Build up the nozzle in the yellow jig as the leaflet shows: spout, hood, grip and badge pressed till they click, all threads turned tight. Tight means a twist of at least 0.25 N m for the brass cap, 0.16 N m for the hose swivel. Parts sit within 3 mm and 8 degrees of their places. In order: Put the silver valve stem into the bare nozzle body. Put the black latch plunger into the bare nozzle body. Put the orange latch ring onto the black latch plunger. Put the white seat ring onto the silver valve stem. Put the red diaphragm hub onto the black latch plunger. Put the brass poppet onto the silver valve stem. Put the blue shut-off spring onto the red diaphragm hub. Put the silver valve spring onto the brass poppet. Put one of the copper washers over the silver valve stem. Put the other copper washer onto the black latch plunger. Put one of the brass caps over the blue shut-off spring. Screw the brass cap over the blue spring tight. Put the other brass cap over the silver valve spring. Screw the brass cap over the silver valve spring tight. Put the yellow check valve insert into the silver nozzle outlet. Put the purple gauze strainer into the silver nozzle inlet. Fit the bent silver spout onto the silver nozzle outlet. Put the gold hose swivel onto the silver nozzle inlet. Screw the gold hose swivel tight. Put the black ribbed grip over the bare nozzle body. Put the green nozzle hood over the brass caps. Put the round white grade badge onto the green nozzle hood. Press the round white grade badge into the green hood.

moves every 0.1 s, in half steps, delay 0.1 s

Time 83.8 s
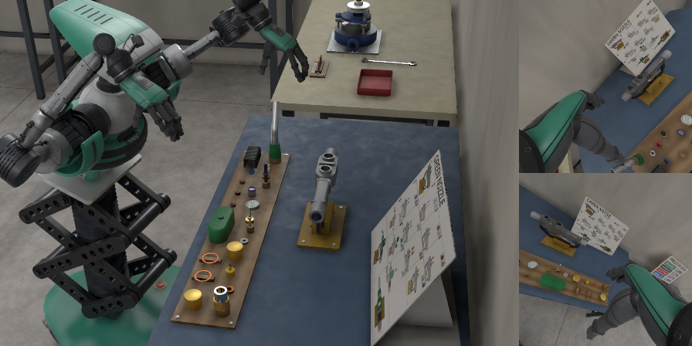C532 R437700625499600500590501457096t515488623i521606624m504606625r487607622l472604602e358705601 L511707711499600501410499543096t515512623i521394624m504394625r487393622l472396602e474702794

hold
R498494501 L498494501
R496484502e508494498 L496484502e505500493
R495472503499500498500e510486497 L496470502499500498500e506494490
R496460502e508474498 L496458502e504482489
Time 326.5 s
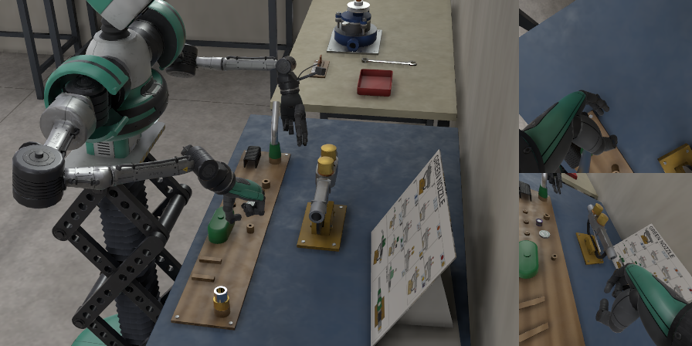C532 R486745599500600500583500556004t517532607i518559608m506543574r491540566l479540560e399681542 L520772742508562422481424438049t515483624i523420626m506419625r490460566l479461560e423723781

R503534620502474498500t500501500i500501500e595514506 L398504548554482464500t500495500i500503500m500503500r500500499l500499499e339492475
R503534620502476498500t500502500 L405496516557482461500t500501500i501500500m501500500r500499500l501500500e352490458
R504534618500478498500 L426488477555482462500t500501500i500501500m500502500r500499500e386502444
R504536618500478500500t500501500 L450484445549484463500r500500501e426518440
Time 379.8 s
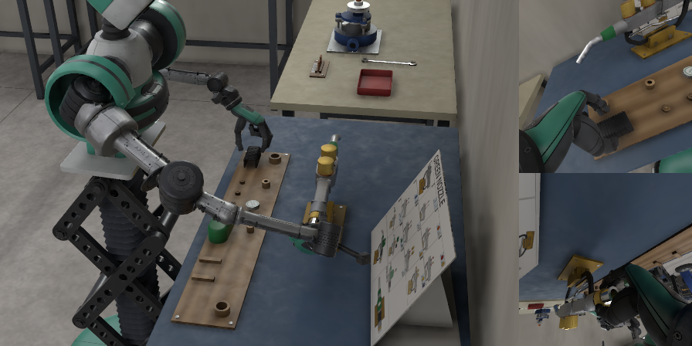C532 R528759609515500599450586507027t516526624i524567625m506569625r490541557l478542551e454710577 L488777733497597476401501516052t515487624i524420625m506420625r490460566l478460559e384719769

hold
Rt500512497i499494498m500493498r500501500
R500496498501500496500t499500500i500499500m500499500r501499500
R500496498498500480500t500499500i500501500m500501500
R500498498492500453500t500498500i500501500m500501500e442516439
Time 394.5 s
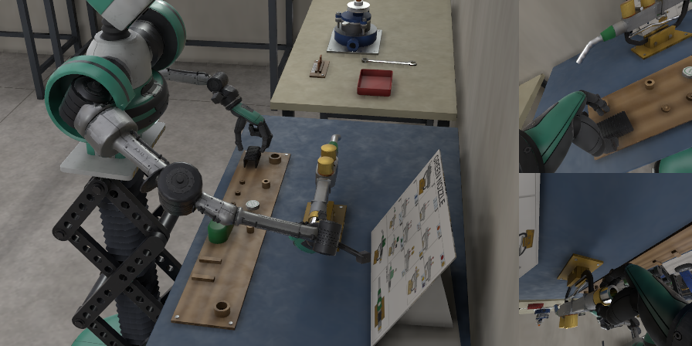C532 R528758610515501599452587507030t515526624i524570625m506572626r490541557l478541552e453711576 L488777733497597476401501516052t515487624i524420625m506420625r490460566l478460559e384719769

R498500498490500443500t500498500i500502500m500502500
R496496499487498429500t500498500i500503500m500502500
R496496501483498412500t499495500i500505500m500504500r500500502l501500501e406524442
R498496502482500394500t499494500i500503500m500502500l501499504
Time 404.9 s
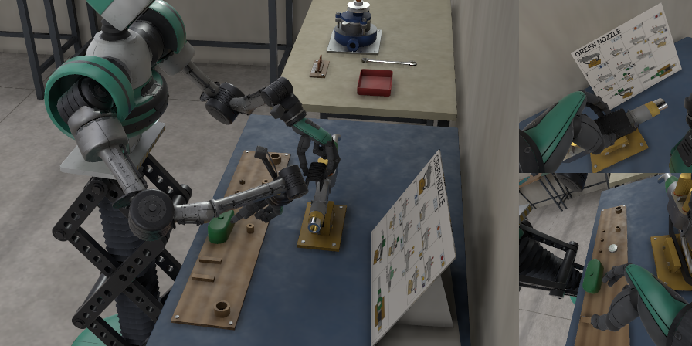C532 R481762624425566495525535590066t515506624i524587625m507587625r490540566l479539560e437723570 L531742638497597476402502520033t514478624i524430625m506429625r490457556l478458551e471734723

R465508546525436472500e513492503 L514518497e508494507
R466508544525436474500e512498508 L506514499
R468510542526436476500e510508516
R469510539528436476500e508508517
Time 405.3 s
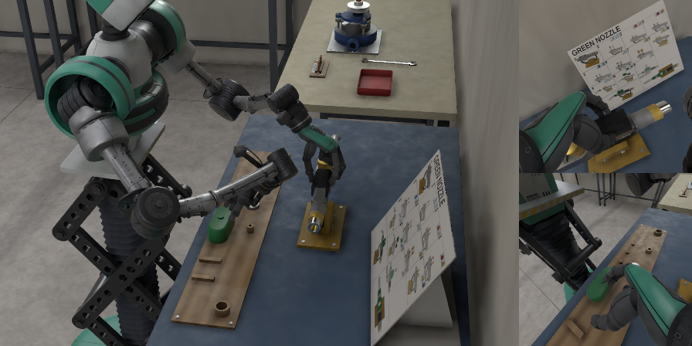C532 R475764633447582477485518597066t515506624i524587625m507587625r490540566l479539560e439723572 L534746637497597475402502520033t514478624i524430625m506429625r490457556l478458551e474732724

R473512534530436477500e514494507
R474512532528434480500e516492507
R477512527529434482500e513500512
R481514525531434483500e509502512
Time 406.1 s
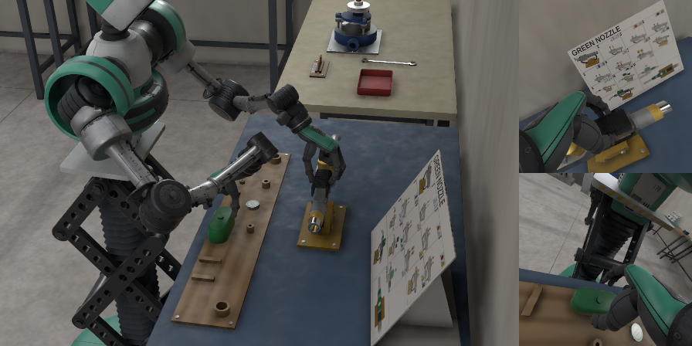C532 R468771644492599490412498547066t515506624i524587625m507587625r490540566l479539560e444721576 L534746637497597475402502520033t514478624i524430625m506429625r490457556l478458551e474732724

R496512501519462494500
R498510500510480498500 Lt507459484i497523493m500519493
R500506500
hold
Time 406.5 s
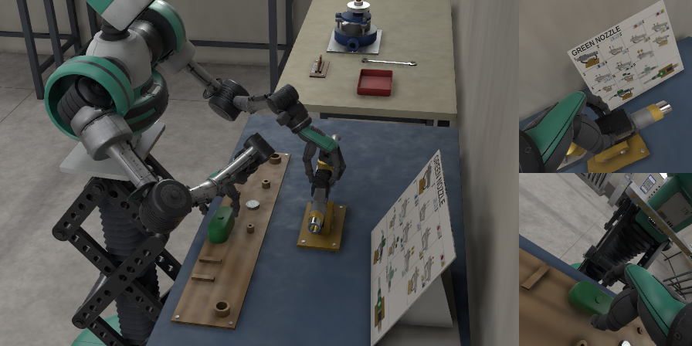C532 R467773645497600501403497524066t515506624i524587625m507587625r490540566l479539560e445722576 L534746637497597475402502520033t515478624i525430625m507429625r490457556l478458551e474732724

hold
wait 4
R500502500 L498500500500498500500
R500506500 L498502502
R498510500 L498504502500498500500
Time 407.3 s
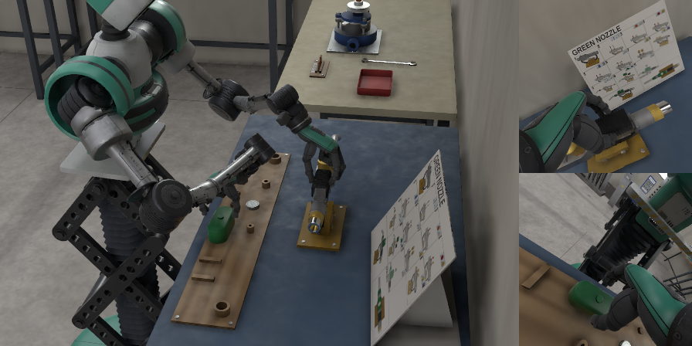C532 R467774644497600501403497524066t515506624i524587625m507587625r490540566l479539560e445722577 L533746637497597475402502519033t516478624i525430625m507430625r490457556l478458551e473732725

R498512500 L500504502500496500500
R500512500 L500504500
R500512500 L500506500
R500510500 L500506500
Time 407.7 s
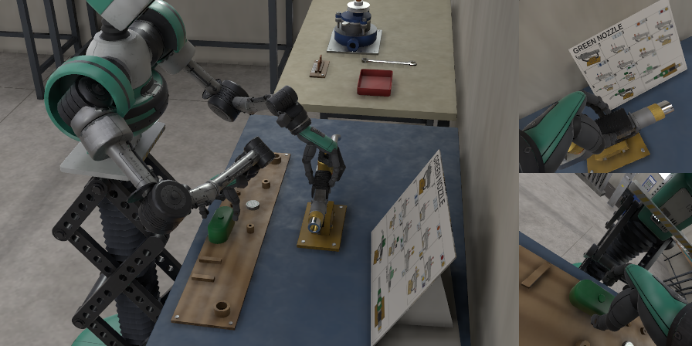C532 R467776644497600501403497524066t515506624i524587625m507587625r490540566l479539560e444723577 L533747637497597475402502518033t516478624i525430625m507430625r490457556l478458551e473732724

R500510500 L500506500
R500512500 L498506500
R500512500 L498506500
R500510500 L500508500
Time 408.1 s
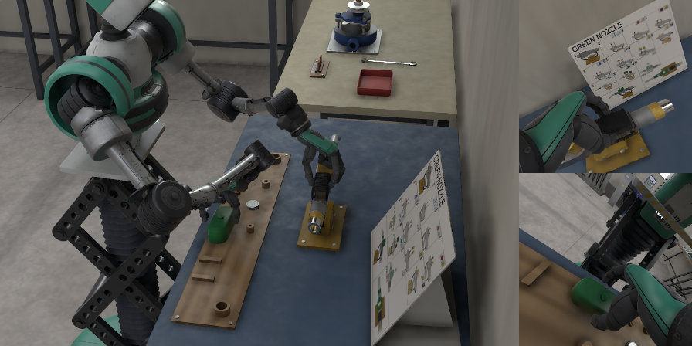C532 R467778645497600501403497524066t515506624i524587625m507587625r490540566l479539560e444723577 L533748637497597475402502518033t516478624i525430625m507430625r490457556l478458551e473733725

R500510500 L500508500
L500510500
L500508500
L500510500
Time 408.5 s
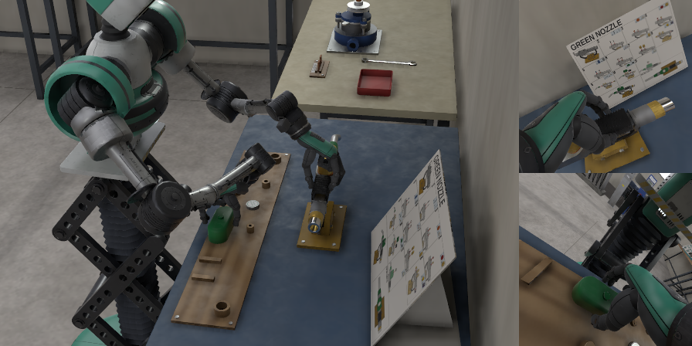C532 R467780644497600501403497524066t515506624i524587625m507587625r490540566l479539560e444724578 L533750637497597475402502518033t516478624i525430625m507430625r490457556l478458551e472733725

L500510500
L500510502
L500510502
L500508500
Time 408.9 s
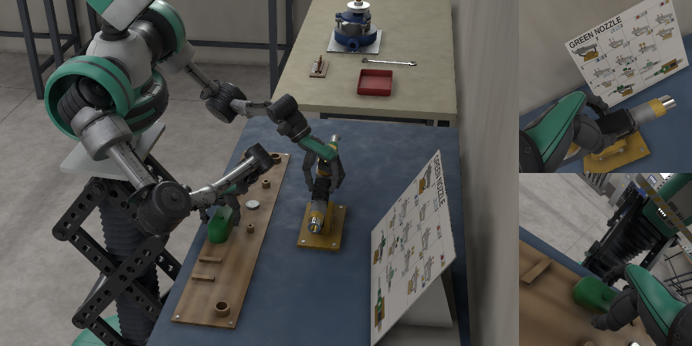C532 R467780645497600501403497524066t515506624i524587625m507587625r490540566l479539560e444724578 L533753637497597475402502518033t516478624i525430625m507430625r490457556l478458551e471734725

L500508500
hold
L498502500
hold
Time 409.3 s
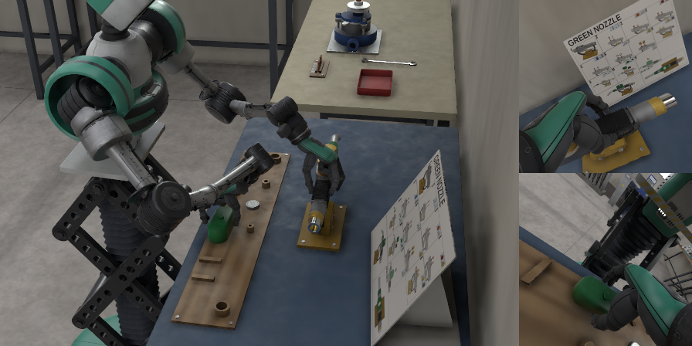C532 R467780644497600501403497524066t515506624i524587625m507587625r490540566l479539560e444724578 L533754637497597475402502518033t516478624i525430625m507430625r490457556l478458551e471734725

hold
hold
hold
R498500502
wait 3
L500502500
L500508500
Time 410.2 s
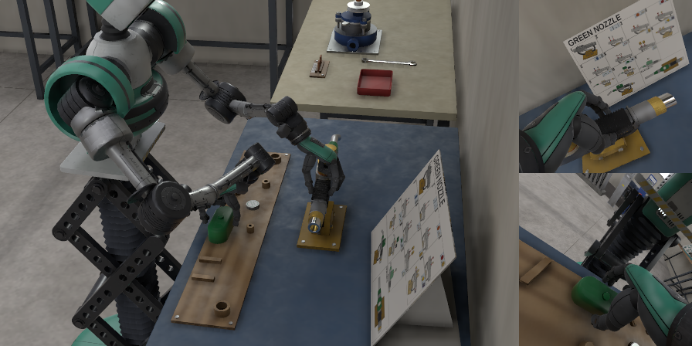C532 R467780645497600501403497524066t515506624i524587625m507587625r490540566l479539560e444724578 L533754637497597475402502518033t516478624i525430625m507430625r490457556l478458551e471734725

L500514500
L500518500
L500522500
L500528500
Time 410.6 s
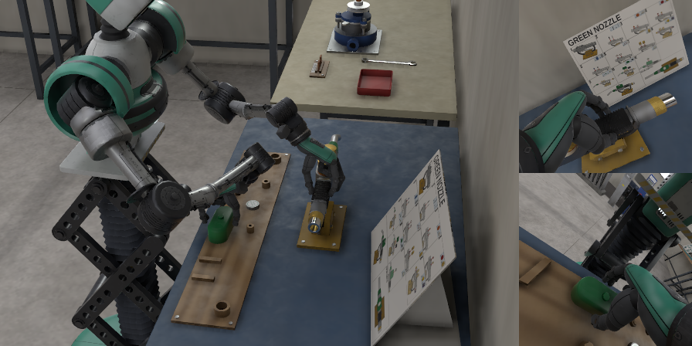C532 R467780645497600501403497524066t515506624i524587625m507587625r490540566l479539560e444724578 L533754637498597474402503518033t516478624i525430625m507430625r490457556l478458551e470735726

L500534500
L500536500t503459483i496521493
L500538500503500504500
L500540500
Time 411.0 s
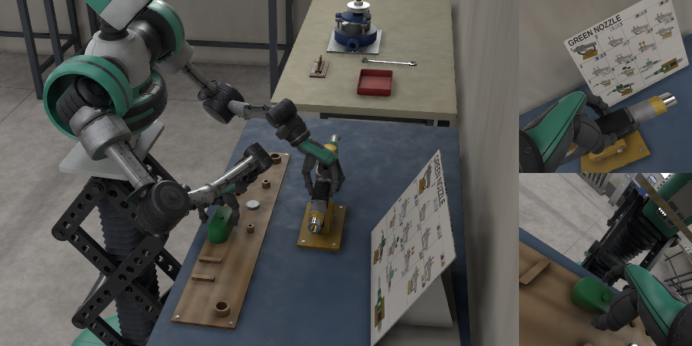C532 R467780645498600501403497524066t515506624i524587625m507587625r490540566l479539560e444724578 L533755637499596473402504518033t516478624i524430625m507430625r490457556l478458551e470735726

L500542502
L500542502
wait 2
Rt500504500i500497500m500497500 L500520500t502470491i498515496m499513496
Rt500506500i500495500m500495500 L500500500t500491498i500505499m500504499
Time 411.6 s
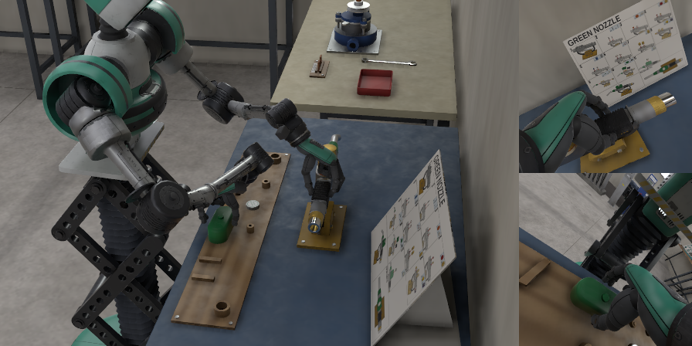C532 R467780645498600501403497524066t515506624i524587625m507587625r490540566l479539560e444724578 L533755637498596473402503518033t516478624i524430625m507430624r490457556l478458551e470735726

Ri500495500m500495500 L500498500t500501500i499500500m500500499
Rt500505500i500495500m500495500 Lt500501500i500499500m500499500
R498498500500498500500t500505500i500495500m500495500 Lt500501500i500498500m500498500
Ri500495500m500495500 L498496500t500501500i500497500m500498500
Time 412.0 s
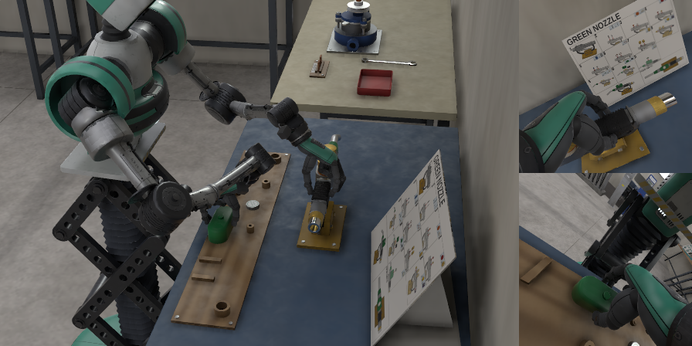C532 R467780645497600501403497524054t515512624i524581625m507581625r490540566l479539560e444724578 L533755637497597475402502518038t515481624i523428625m507428624r490457556l478458551e470735725

Rt500504500i500495500m500495500 L500482500t500506500i500494500m500494500r500501502l500501501
Rt500501500i500499500m500499500 L500464502500502500500t500507500i500490500m499490500r500502504l501502503
Rt501516498i499493499m500493498r500500499l500500499 L498454509504508499500t500505500i500494500m499492500r501504505l501502506
R500498500500502500500t502532493i499486498m499486496r500500497l500500497 L492450520508514498500m499497500r500502506l500501503
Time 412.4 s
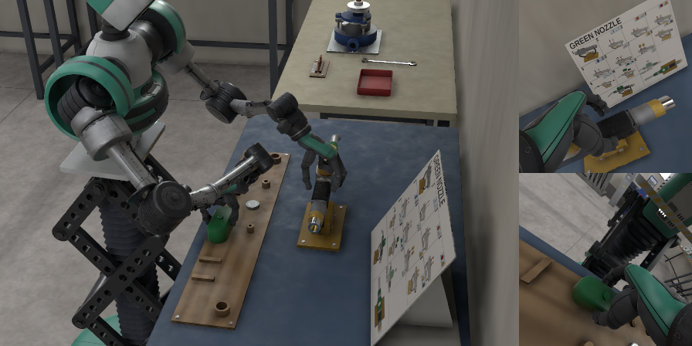C532 R467780645497600501403497523050t515513624i524578626m507578625r490540566l479539560e444724578 L533750638497597475402502519051t515487624i524420625m507420625r490458558l478459553e471734725

R500488500500512500500t504543486i498479495m499480493 L487446544511520496500r500501503
R502474502500528500500r500500497l501500497 L480442570511526496500t500499500r500500502l500500502
R509464502500548500500t504542485i498477494m499478493r500500497l501501497 L471450594511526496500r500500502
R519456504500564500500 L465462607512524498500
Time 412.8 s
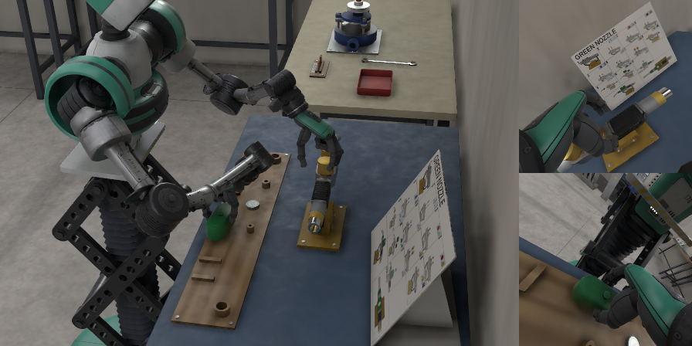C532 R468776645497600501409497541046t515517624i524577625m506578625r490540562l479539556e441723575 L529738651497599484407503536053t515487624i524419625m506419625r490460563l478460557e474730736

R529448504500572500500r500500497l500500498 L461476617512522498500r500500502l500500502e475484605
R538442506502574500500r500500497l500500498 L462486618512520498500r500500502e462480612
R547440510502576500500 L460498621510518498500
R554438513500576500500 L460504621510518498500l501500501
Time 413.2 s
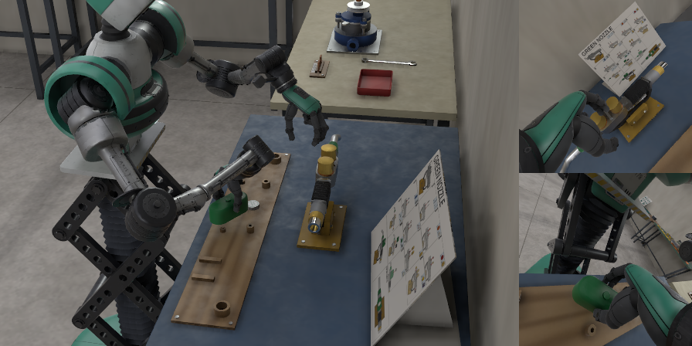C532 R474766646498600502437497577046t515517624i524577625m506577625r491540559l479540553e437722569 L523734673498600491412502547052t515487624i524419625m506419625r490460565l478460559e469728752

R561436516500574500500r499501498l500501498e501482484 L458510621508516500500l501501501
R567434517500574500500 L460512619508514500500
R567438518500570500500 L463514614508512500500
R568442520500568500500 L463514606506512499500e397466563
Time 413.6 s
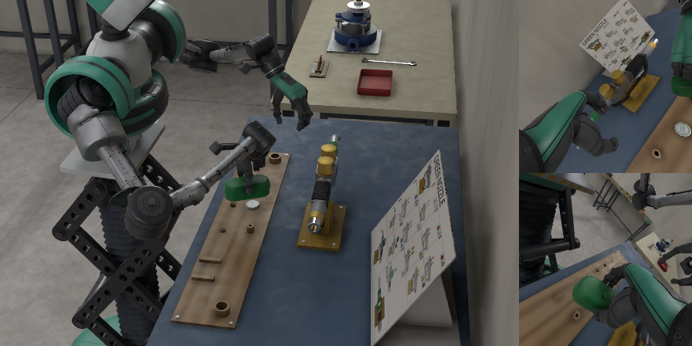C532 R489751650499600503491497600046t515517624i524577625m506577625r490541557l479541551e438718566 L514737700498600497418500558052t515487624i524419625m506419625r490460566l479461560e448716781

R570444522500568500500r500502499l500501500 L464516600506512499500e392504529
R577444525500572498500 L466518599506510499500e393524504
R581448526500574498500 L470514590506508501500
R584450529500576500500 L473510577506506501500
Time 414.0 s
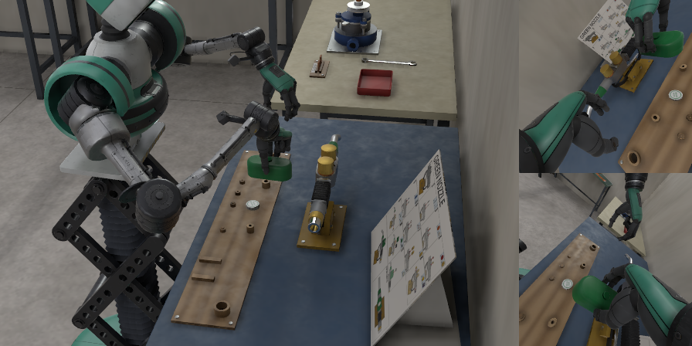C532 R503741654501600503534497594046t515517624i524577625m506577625r490542556l478542551e442716568 L508739718500600500423500563052t515487624i524419625m506419625r490460566l479461560e431718785

R584456529500576500500 L480508559504504501500
R584462531500576498500 L485504544
R582472530500574498500 L491502526502502502500
R578480529500574498500
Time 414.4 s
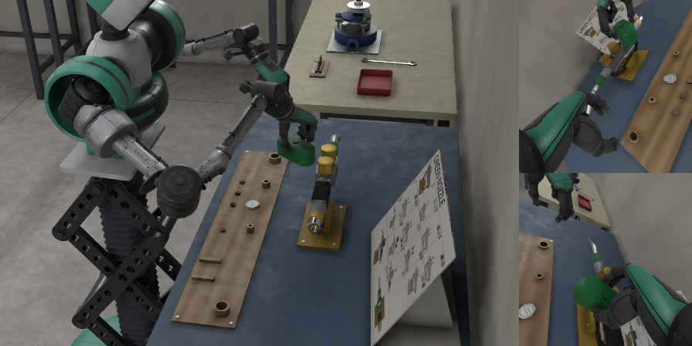C532 R520732660502600503578497563046t515517624i524577625m506577625r490543556l478542551e453713577 L504740729500600502424499565052t515487624i524419625m506419625r490460566l479461560e419721783

R569490526498574498500
R560500524498572498500
R549510520498568500500
R536518515498564500500
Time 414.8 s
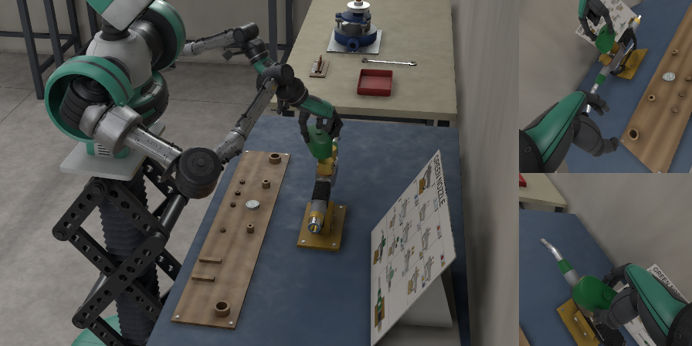C532 R534731665503600501599497517046t515517624i524577625m506577625r490543556l478542551e462710592 L504740730499600503425498566052t515487624i524419625m506419625r490460566l479461560e418721783

R522518508498554498500
R511518502498540498500
R502512500498524500500
R500508500
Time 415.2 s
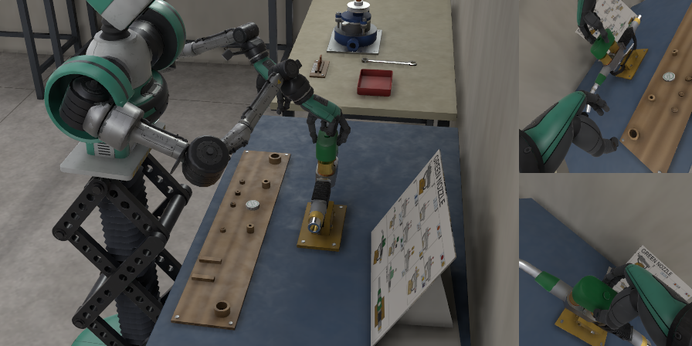C532 R539734667503600500598497482046t515517624i524577625m506577625r490543556l478542551e465710603 L504740730499600503425498566052t515487624i524419625m506419625r490460566l479461560e418721783

hold
hold
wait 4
R500504498
R500508498
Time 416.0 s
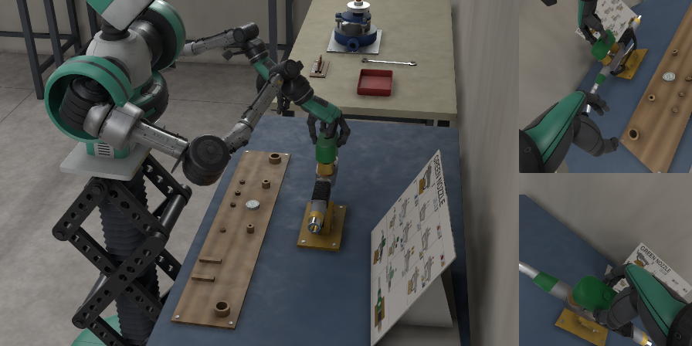C532 R539735667503600499598497480046t515517624i524577625m506577625r490543556l478542551e465710604 L504740730499600503425498566052t515487624i524419625m506419625r490460566l479461560e418721783

R500512498
R500512500
R500512500
R500510500
